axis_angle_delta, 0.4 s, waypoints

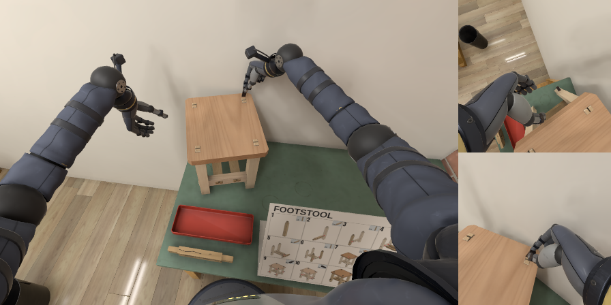R 742 -230 355, 8 37 -93, 99 -11 5, 0, tips 15 39 125, 16 55 126, 7 45 63, -10 42 57, -22 42 52. L 673 96 333, 14 -68 -72, -25 -72 64, 58, tips 15 -10 124, 21 -84 125, 4 -83 125, -12 -84 122, -28 -86 110. Base. Head -14 54. Camera 122 -16 843, 58 -14 -80, -24 -97 0

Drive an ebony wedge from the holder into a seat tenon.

right position: 0.0 -0.2 -0.5; rotation: 0.84 -0.52 -0.17 0.4; gripper: 0.1; thumb: 0.1 0.8 -0.3; index: 0.1 -0.8 -0.3; middle: 0.0 -0.1 0.0; ring: 0.1 -0.1 -0.1; little: 0.1 -0.1 0.0
left position: 0.0 -0.1 0.0; gripper: 5.8; thumb: 0.0 0.0 0.0; index: 0.0 0.0 0.0; middle: 0.0 0.1 0.0; ring: 0.0 0.0 0.0; little: 0.0 0.0 0.0
base: 0.0 0.0 0.0
